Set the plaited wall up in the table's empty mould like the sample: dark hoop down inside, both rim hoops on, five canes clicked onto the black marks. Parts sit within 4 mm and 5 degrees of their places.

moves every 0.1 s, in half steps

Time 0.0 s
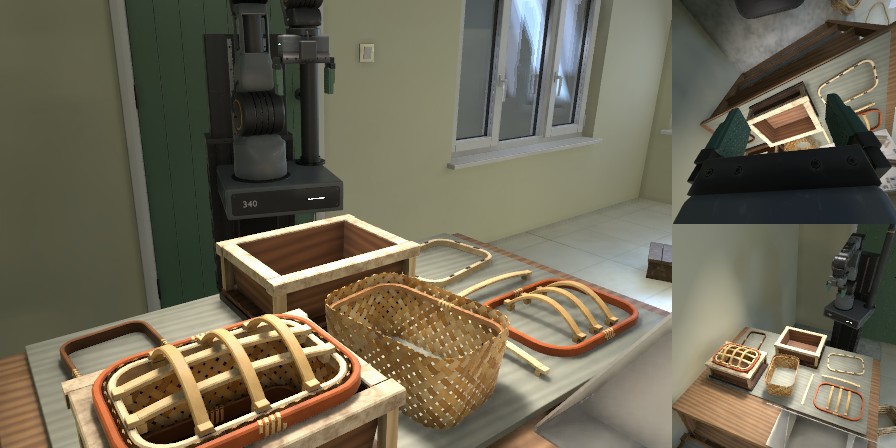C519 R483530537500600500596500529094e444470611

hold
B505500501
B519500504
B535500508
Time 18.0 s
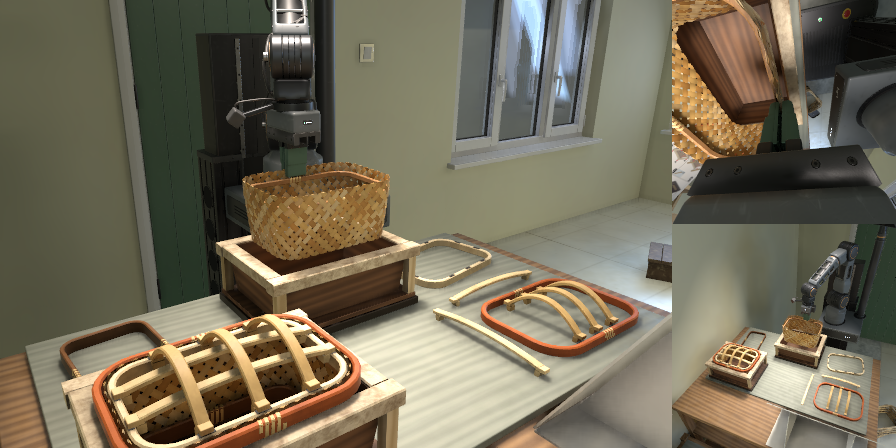C519 R481560484500600500443500582002e473470557

hold
hold
R498514498
R498530498
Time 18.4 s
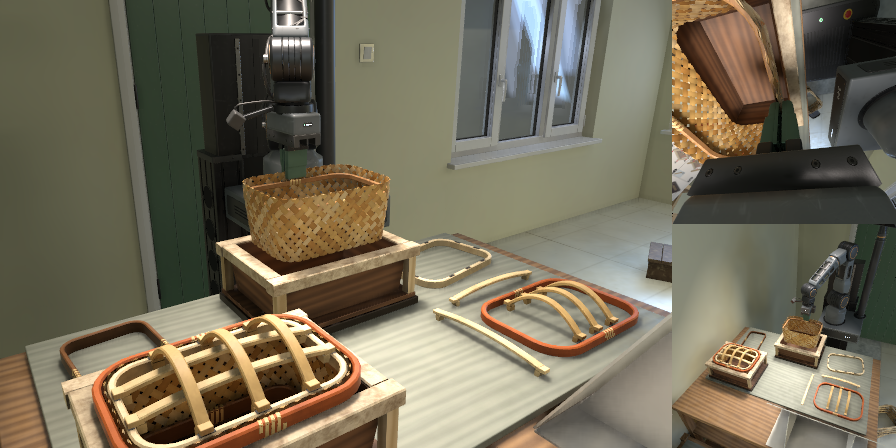C519 R481561483500600500443500582002e473470556

R500546496
R500552496
R500558498
R500560500
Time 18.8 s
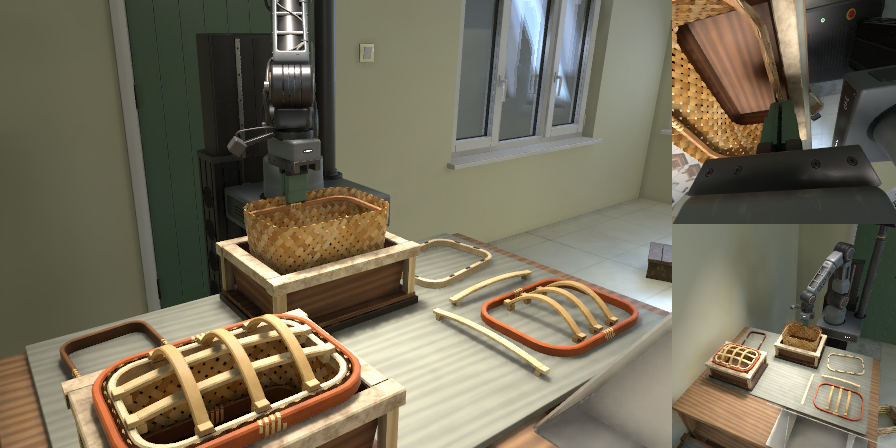C519 R481573483500600500443500582002e474470549

R500556500
R500548500
R500536500
R500526500
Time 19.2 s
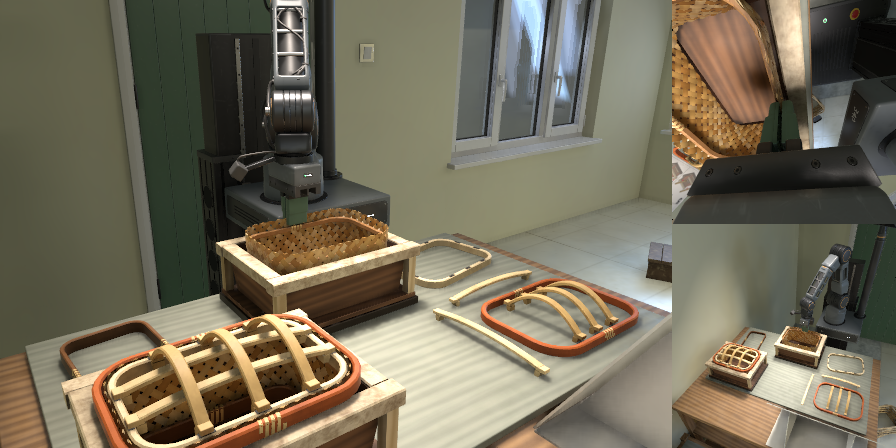C519 R481582483500600500443500582002e475471541

R500520500
R500518500
R500512500
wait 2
R500502498500500500510
R500500498500500500511
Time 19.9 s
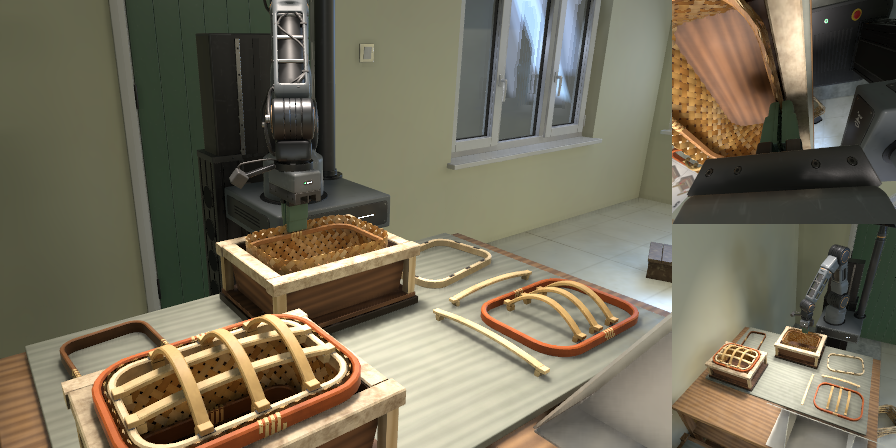C519 R481585483500600500443500582002e475471538

hold
hold
hold
hold
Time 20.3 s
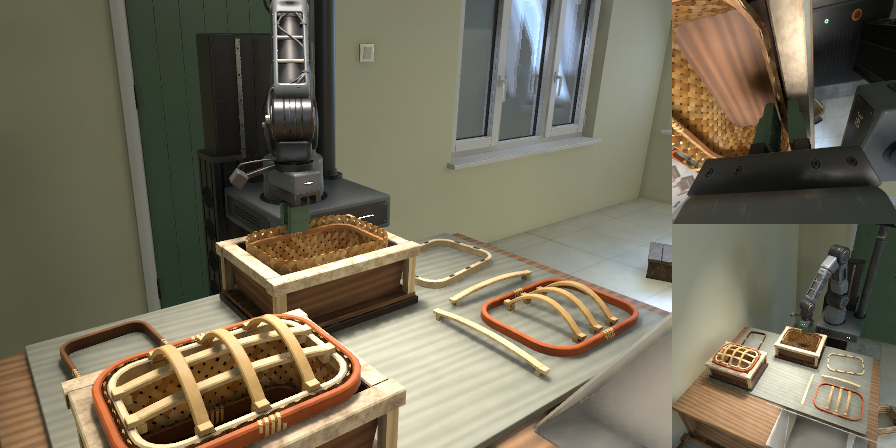C519 R481585483500600500443500582013e475471538

hold
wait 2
R500480502500500500503
R498462498500502500540
R483454481500508500540
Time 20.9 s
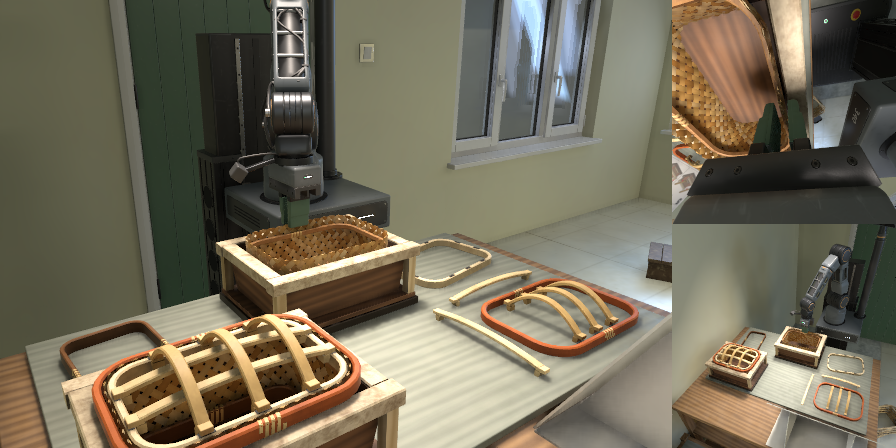C519 R481581483500600500443500582017e475471541

R465464459500516500540
R447480436500526500540
R434494421500534500540
R428500414500536500534
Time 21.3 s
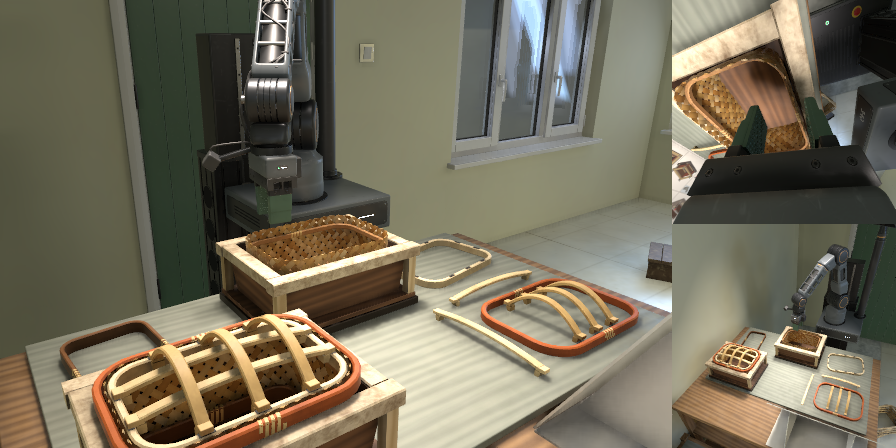C519 R471576471500600500458500591053e473472535

R427500412500536500500
R429500412500536500500
R429500412500536502500
R429502412500538502500
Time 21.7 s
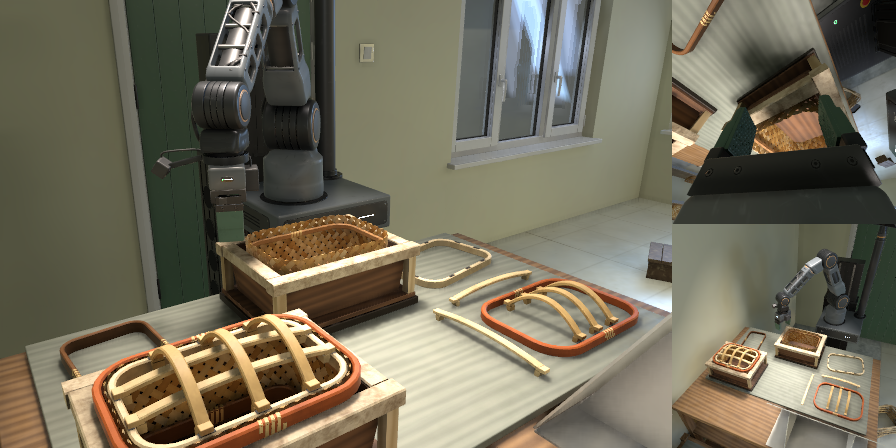C519 R456576452500600500483500598078e467478520

R428502414500536500500
R429502412498536500500
R429500412498536502500
R429500412500538502500
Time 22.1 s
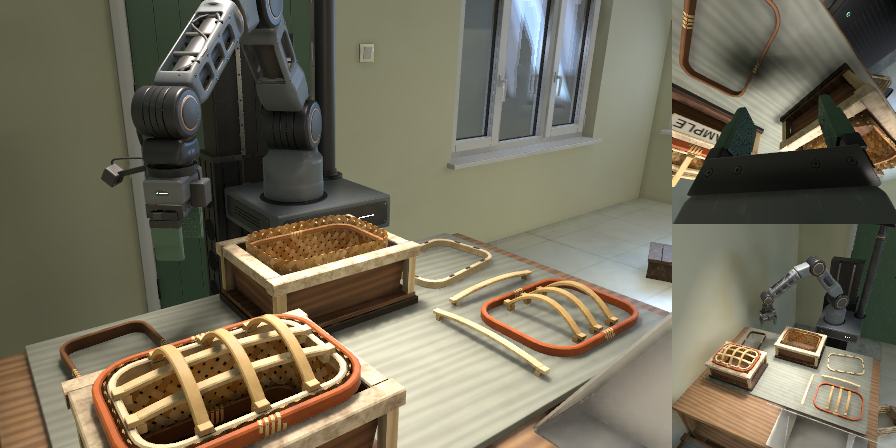C519 R443576436500600500506500600078e460488506

R432508417500536500500
R443536429498536500500
R456564444498536502500
R465582457498534502500
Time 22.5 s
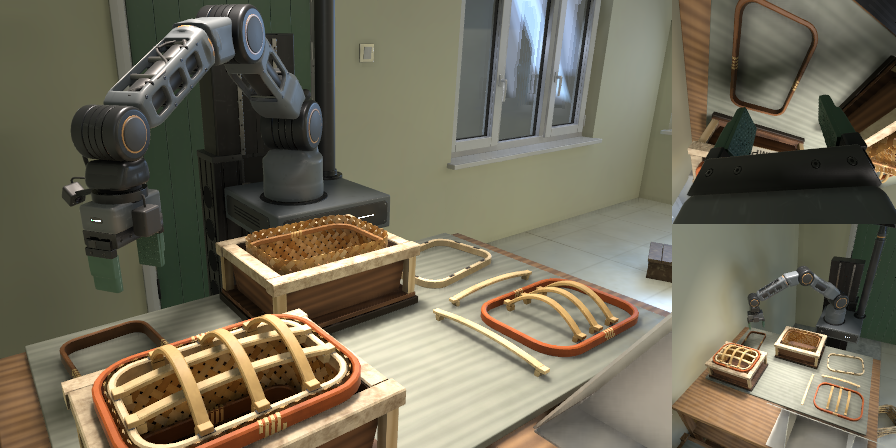C519 R430581420500600500532499595078e453503494

R471586464500530500500
R478570472500524500500
R487550481498518502500
R495524492
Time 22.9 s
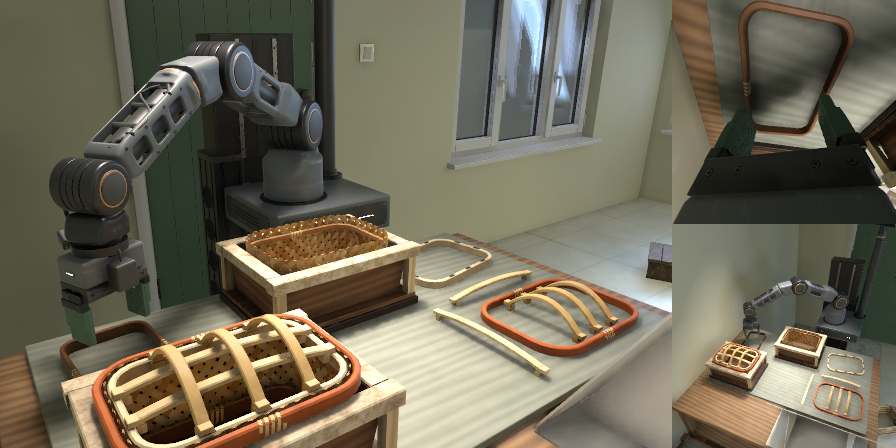C519 R424597412500600500552500586078e449516487

hold
R500500500500500500500
hold
hold
R510512495
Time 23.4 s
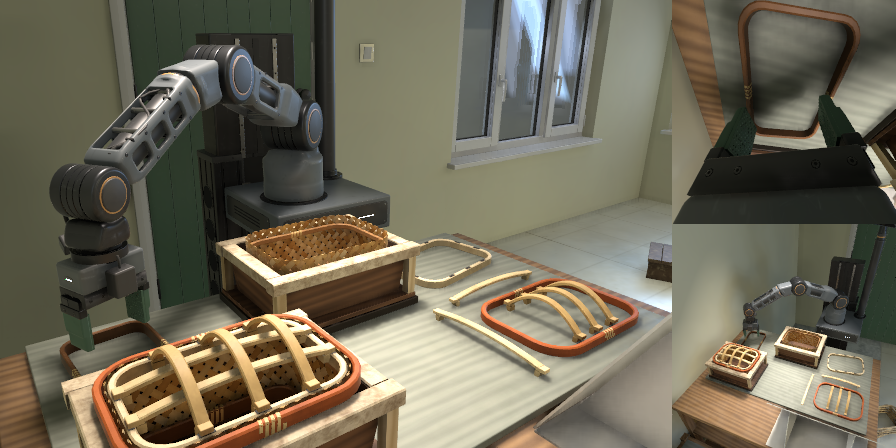C519 R424598412500600500552500585078e449517487

R521526488500500500496
R527538484
R523542484
R517540489
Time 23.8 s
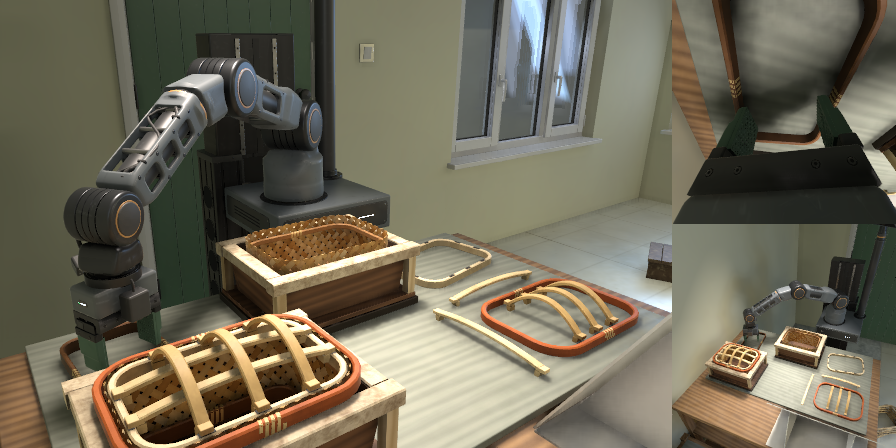C519 R429606409500600500552500585074e451522484

R508536495
R502532498
R500530500
R500516500
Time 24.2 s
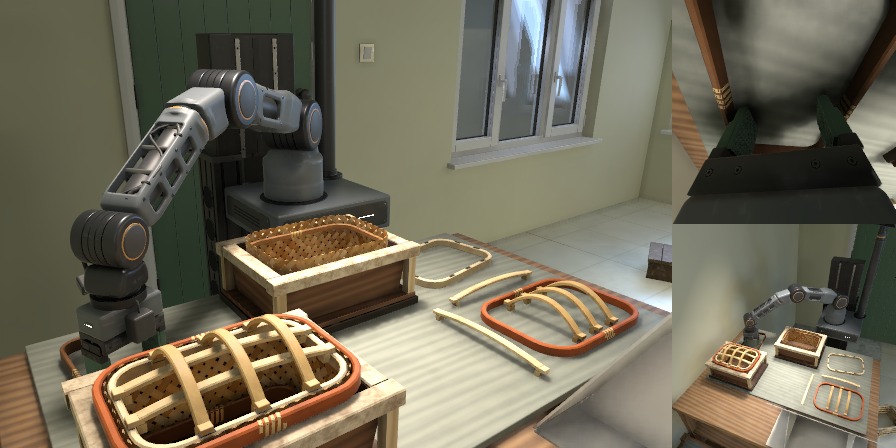C519 R430613409500600500552500585074e451527482

hold
hold
R500500500
R500500500500500500520
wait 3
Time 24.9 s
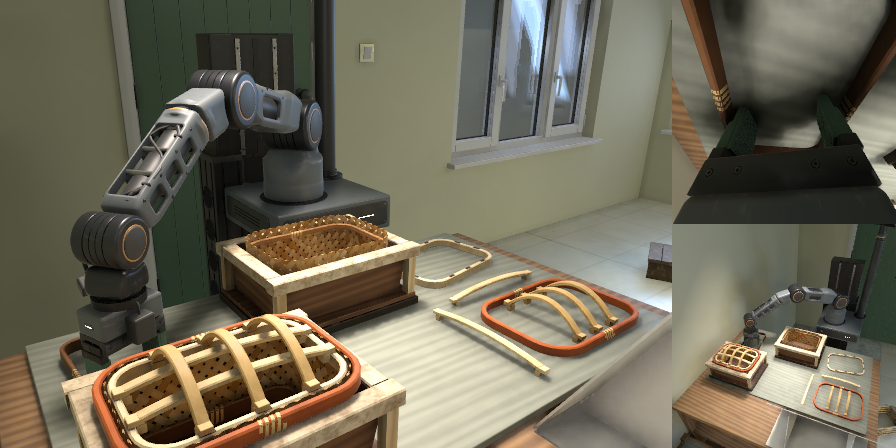C519 R430613409500600500552500585074e451527482

hold
hold
hold
hold
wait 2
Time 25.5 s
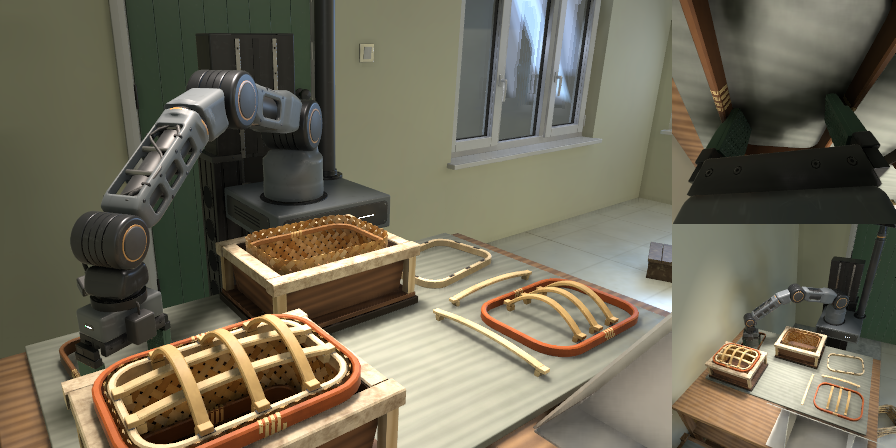C519 R430613409500600500552500585092e451527482

R500482500
R502460502500498500500
R509440509500492500500
R521428518500484500500
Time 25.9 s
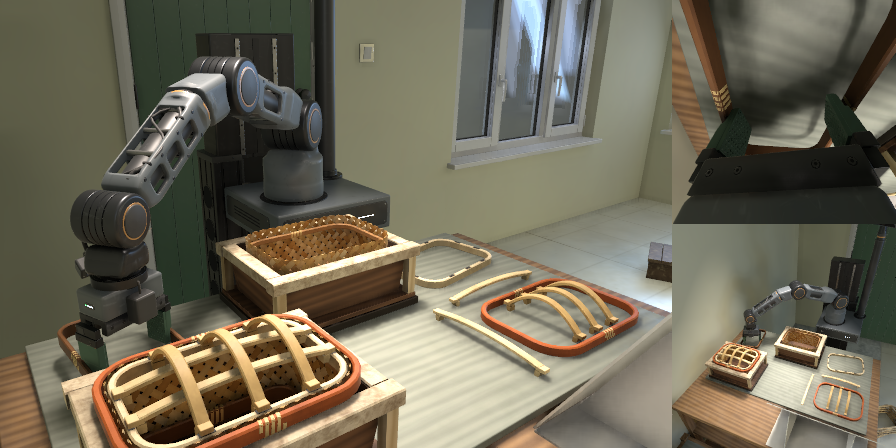C519 R431604410500600500549500587092e452521484

R532418527500474500500
R541412535500466500500
R547410540500462500500
R547412542502460500500
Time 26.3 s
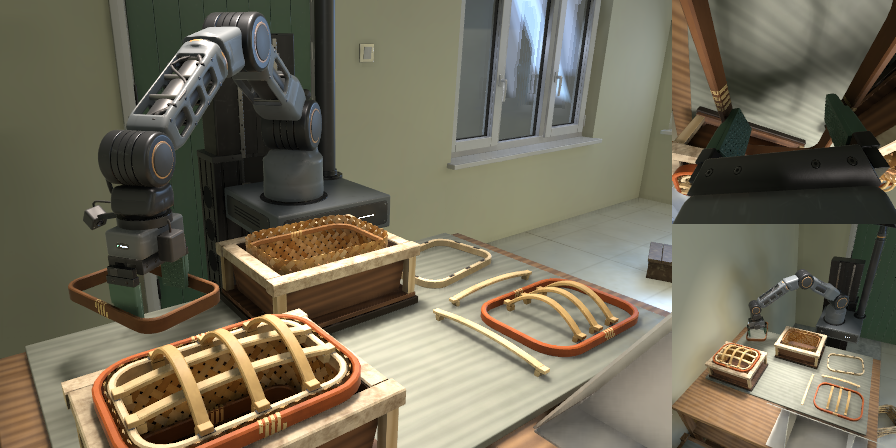C519 R440586418500600499527501596092e457504492

R551418546502460498500
R556428550502460498500
R560438555500462500500
R564448555500462500500
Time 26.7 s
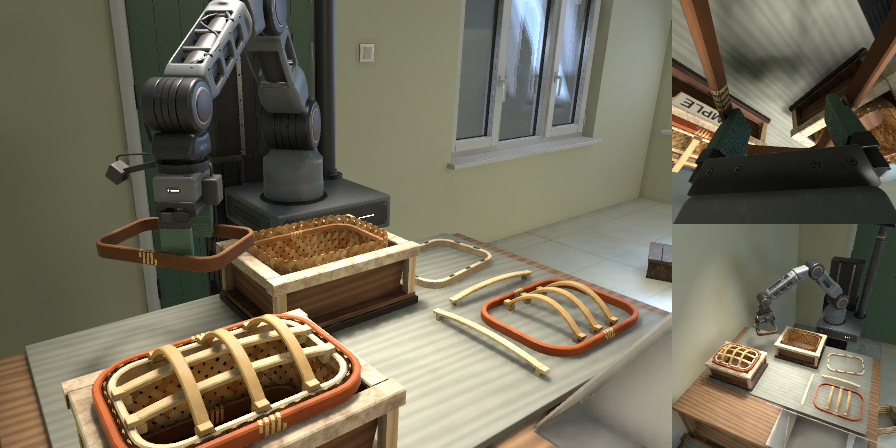C519 R451572428500600499499501600092e463489503

R568460557502460500500
R568470559502460500500
R569480562500462500500
R573486566500462498500
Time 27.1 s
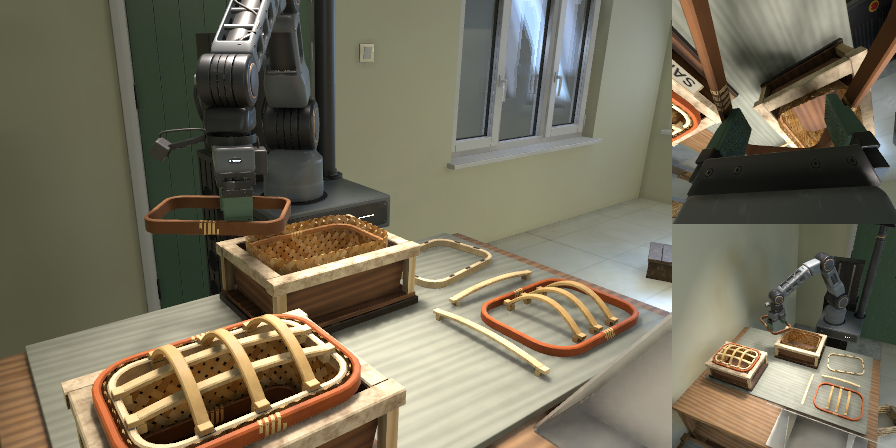C519 R466566441500600499470501596092e470480516

R575494566502462498500
R571500564502462500500
R566506557500460500500
R560508551500462500500
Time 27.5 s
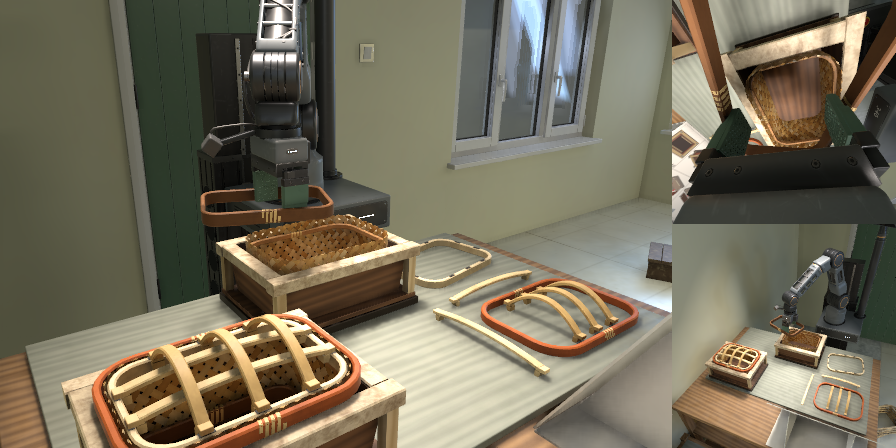C519 R480566455500600499445501583092e474475527

R556512548502464500500
R556520548502466498500
R558534553500468498500
R558544553500472500500
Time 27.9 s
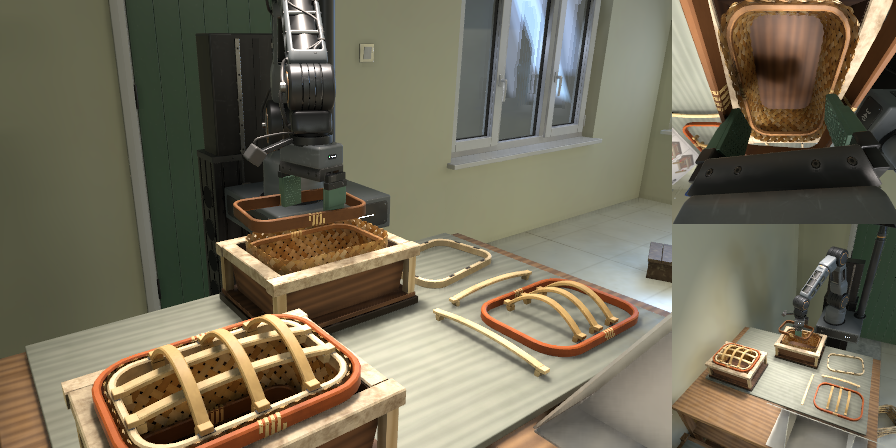C519 R490570464500600500428500570092e477473532

R545544540500478500500
R526536522500486500500
R509522509500492498500
hold
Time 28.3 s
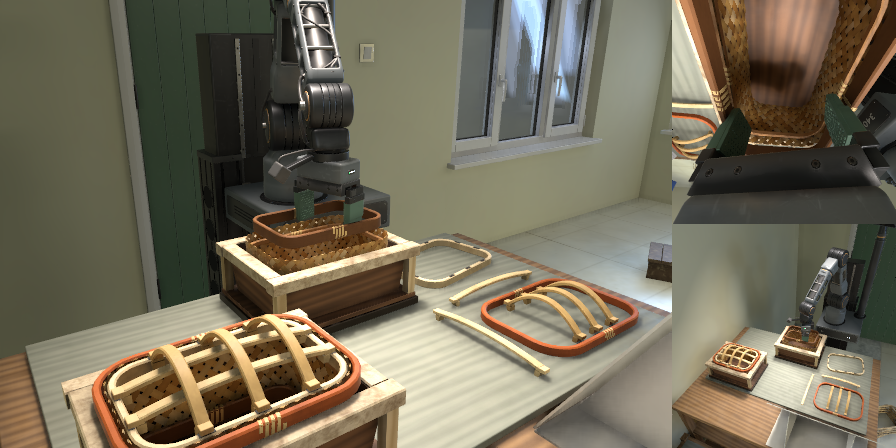C519 R497578470500600499420500560092e479473532

hold
R500498500
hold
hold
R500516500
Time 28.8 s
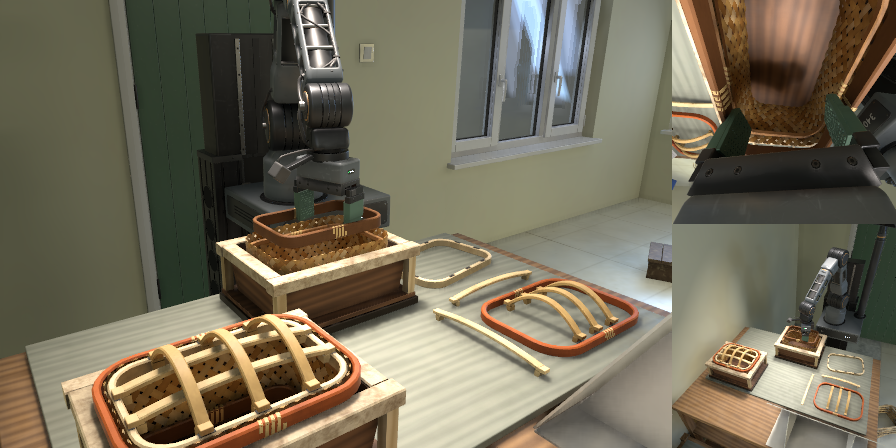C519 R497578470500600499420501560092e479473532

R500534502
R500550504
R500556504500502500500
R500564502
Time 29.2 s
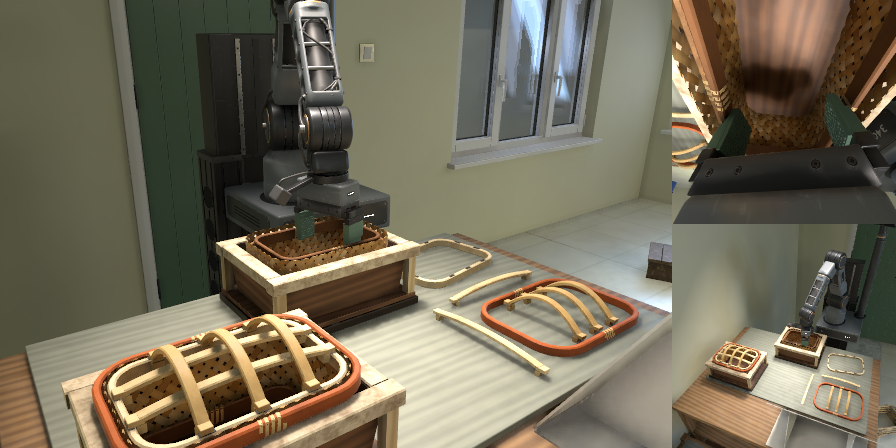C519 R497587470500600500420501561092e481475526

R500566500
R500564500
R500556500
R498542500
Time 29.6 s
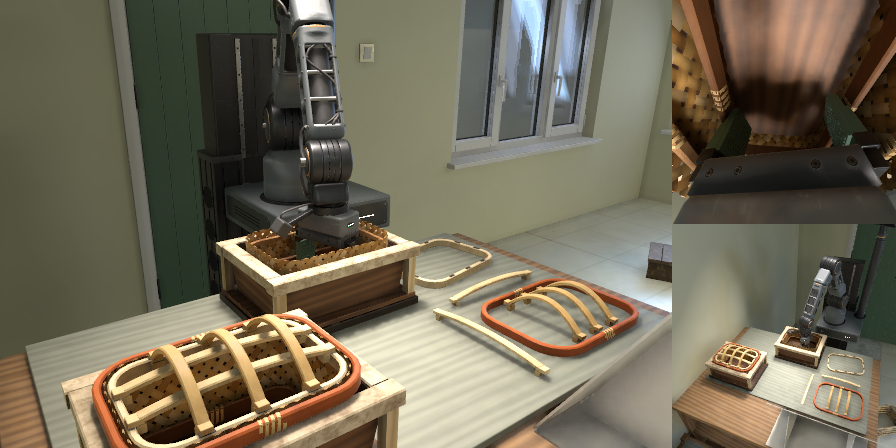C519 R497602470500600500421500561092e483480516

R498528500
R500522500
R500522500
R500522500
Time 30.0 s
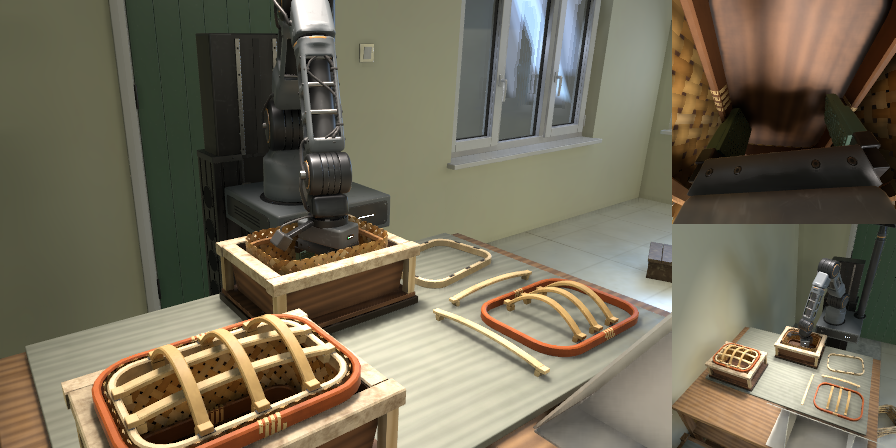C519 R496606470500600499421501561092e485483512

R500522500
hold
R500510502
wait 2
R500504502502500500495
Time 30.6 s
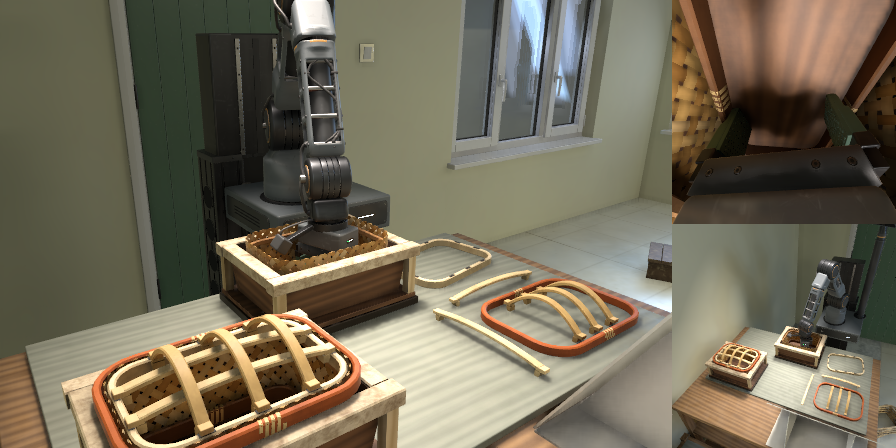C519 R496608470500600499421501561092e485484510

R500500502502500500492
R500498500
hold
R500498500
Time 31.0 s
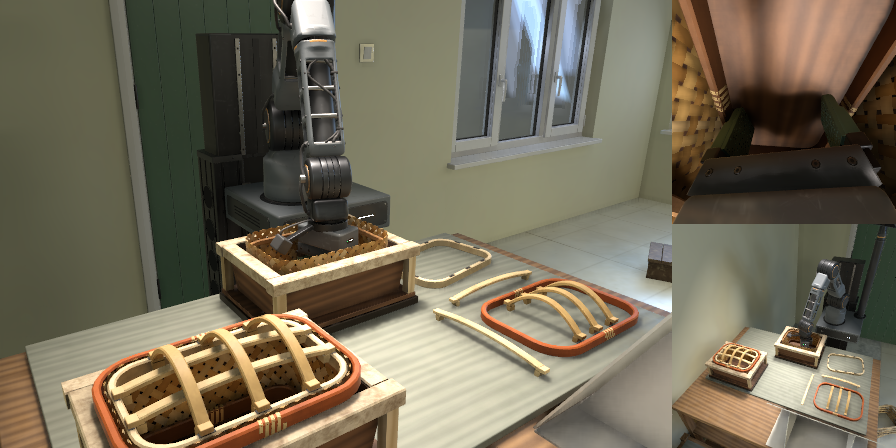C519 R496607470500600500421500561084e485484510

hold
hold
R500480500500500500486
R500456500
R500426500
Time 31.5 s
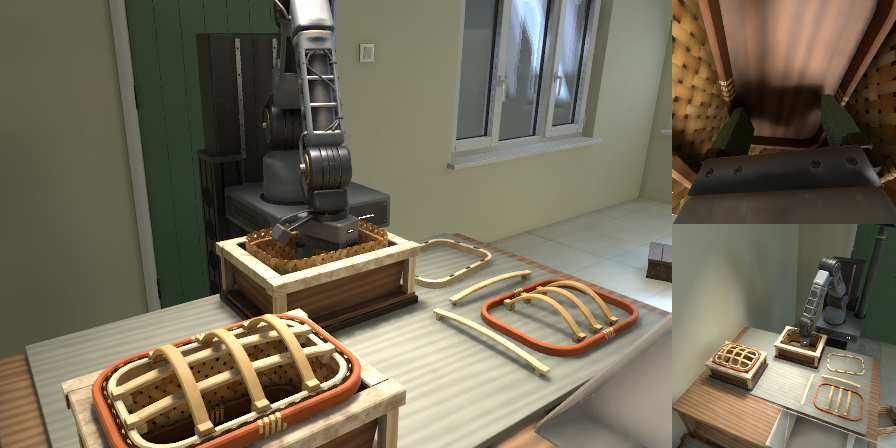C519 R496601470500600500421500561084e484482514

R500406500
R500392500
R506390502500500500460
R533406511500502500460
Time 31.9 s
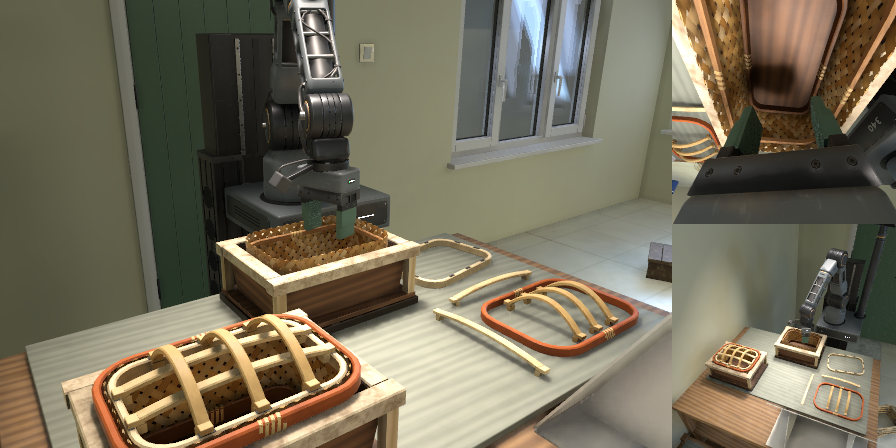C519 R497582471501600499421501561061e480474530

R563424521500502500467
R588446529502504500500
R600464532502504500500
R608480534502506500500
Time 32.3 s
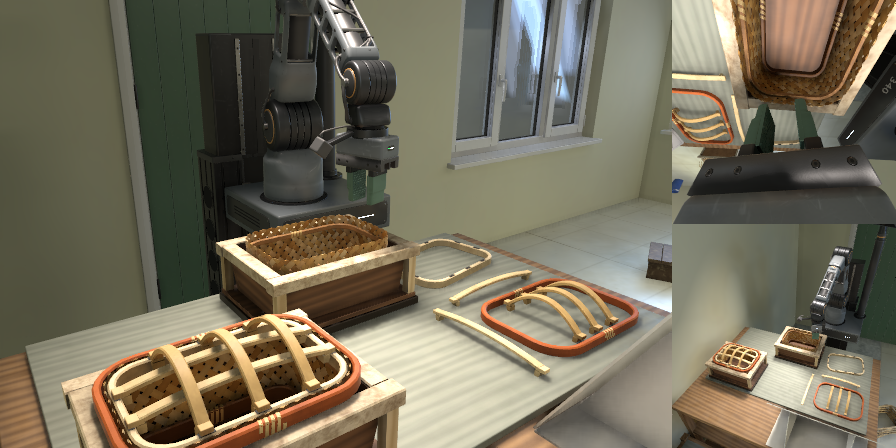C519 R513570476500600500422500563028e481472538

R612488535500506500500
R610500535500506500500
R606514534500506500500
R602538532500506498500
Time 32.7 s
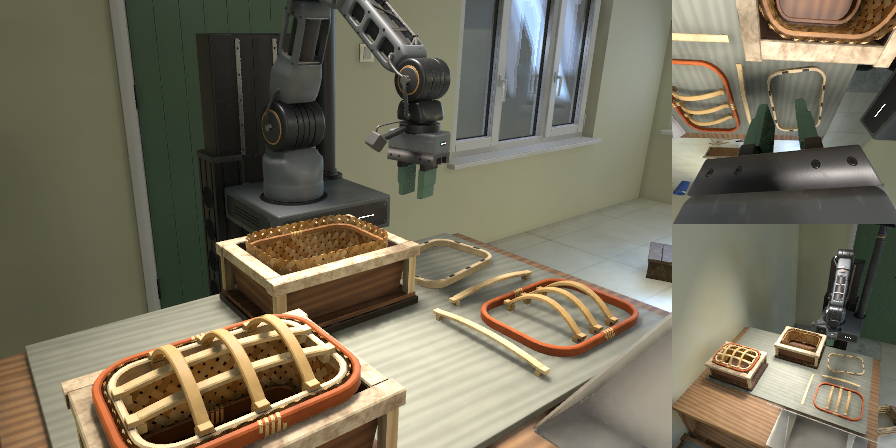C519 R538570484499600499426500567028e489473537

R594558529500506498500
R584578527502506498500
R572588524502506500500
R563594521500506500500
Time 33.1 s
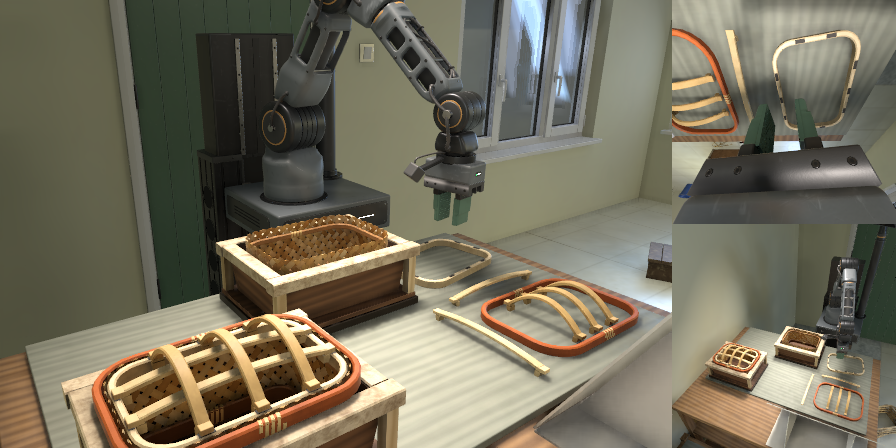C519 R554585490499600500429499570028e502479530

R553590516
R539572513500504498500
R525550508
R512526503
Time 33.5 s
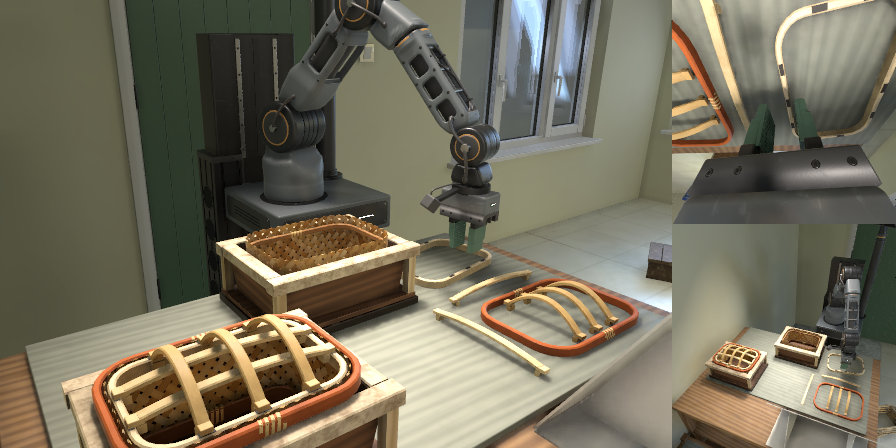C519 R561598492499600500430499572028e513487526

hold
hold
hold
R504512506
R509526511
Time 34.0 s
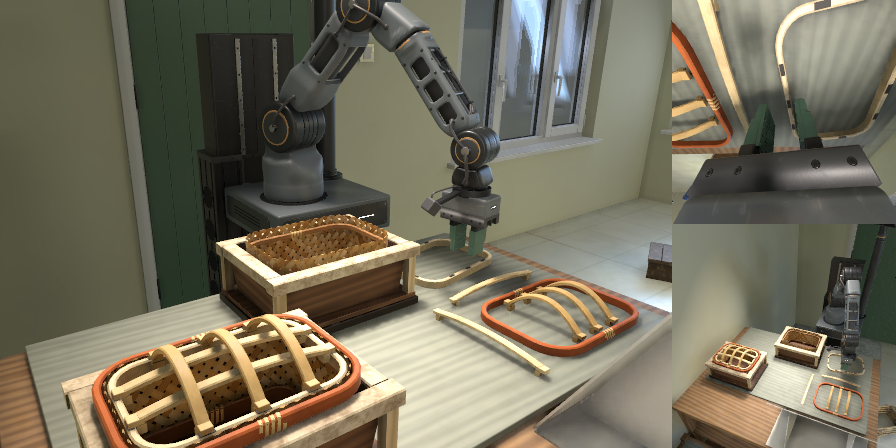C519 R562600493500600500430500572028e514488525

R515538517
R517544517498502500496
R513542515
R509536509
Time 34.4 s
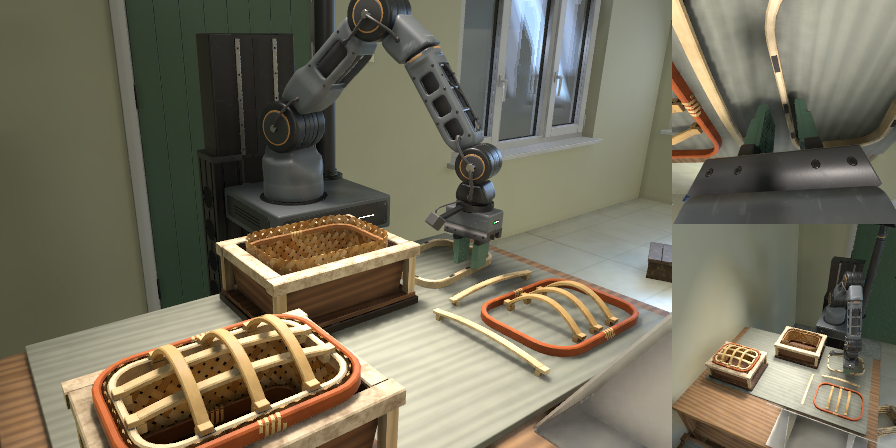C519 R565608496500600500431500572028e520492524

R504528504500500498500
R502524502
R500514500
R500506500
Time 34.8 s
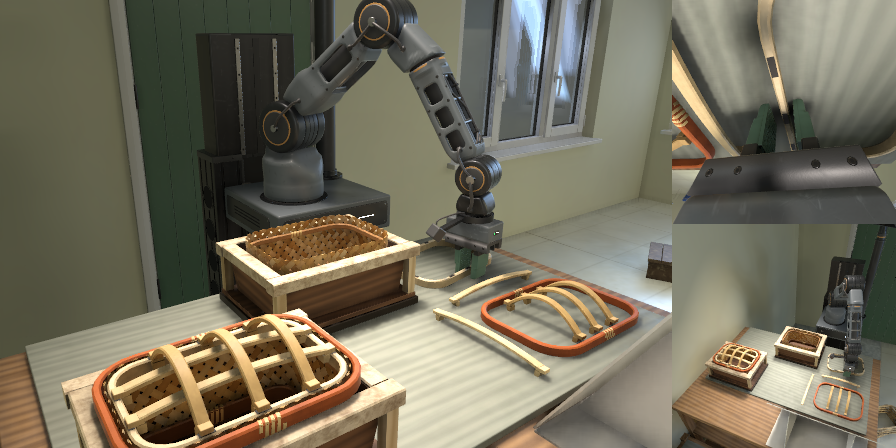C519 R565613497500600500431501572024e522495523

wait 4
R500500500500500500476
hold
hold
hold
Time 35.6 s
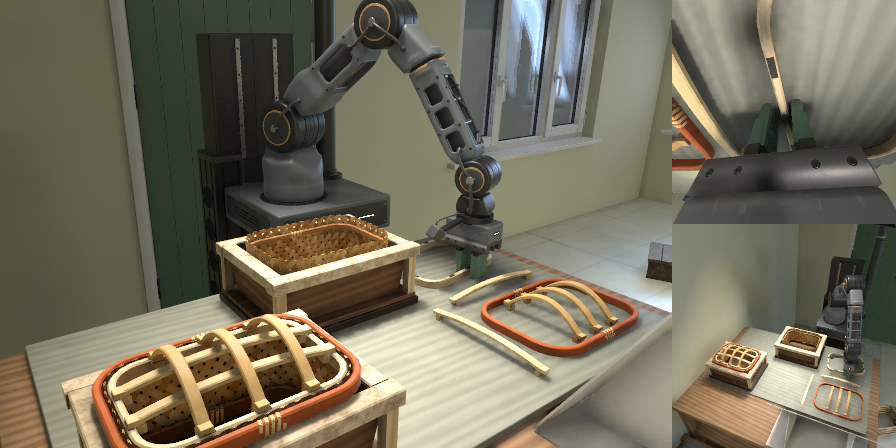C519 R565613497500600500431501572015e522495523

hold
hold
hold
hold
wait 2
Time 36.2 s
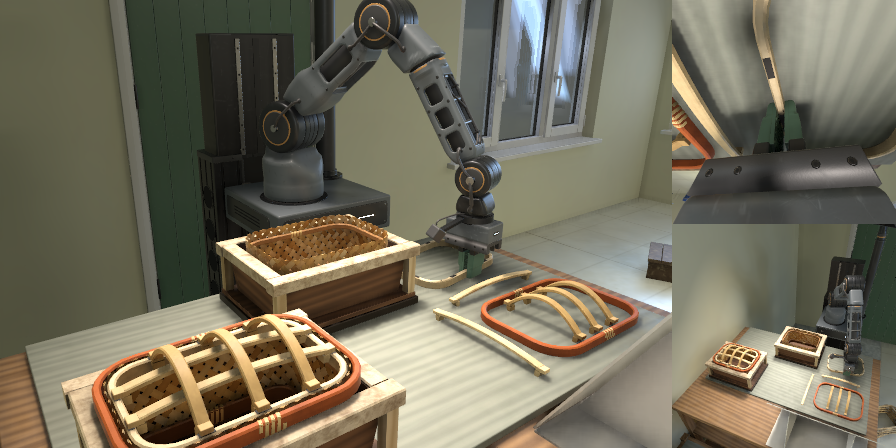C519 R565613497500600500431501572006e522495523

R500482500
R500462500
R500434500
R498414500
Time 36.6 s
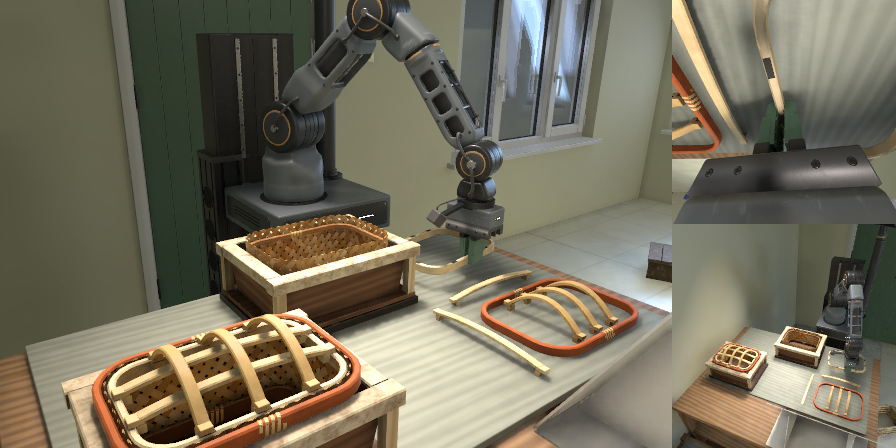C519 R565603497501600499431501572006e519491525

R496400498
R490398495
R475404482
R454418468
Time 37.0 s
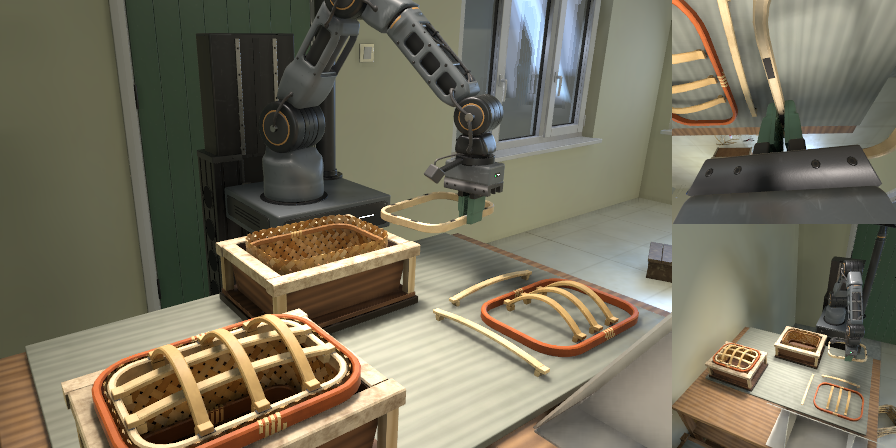C519 R562583494501600499431501572006e508481531

R435444455500504500500
R420468446500508502500
R414488441500508502500
R412498439500508502500
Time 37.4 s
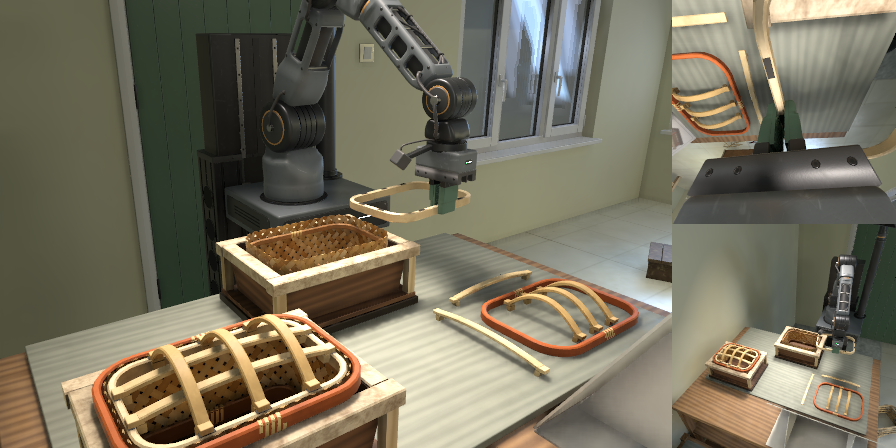C519 R546577483501600500434501575006e498477531

R412502439500508500500
R410500439500506500500
R412500439500506500500
R412500439500506502500
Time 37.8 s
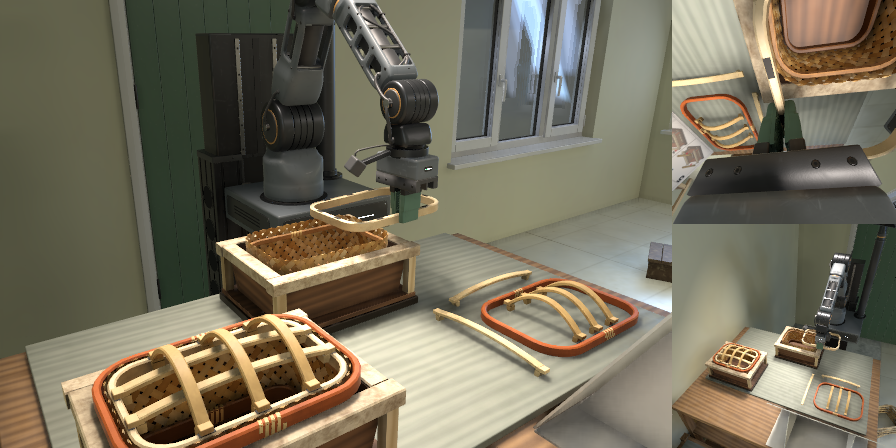C519 R527577470501600500438501578006e491476528

R412502439500506502500
R412502439500506502500
R416502441500506500500
R424500448500506500500
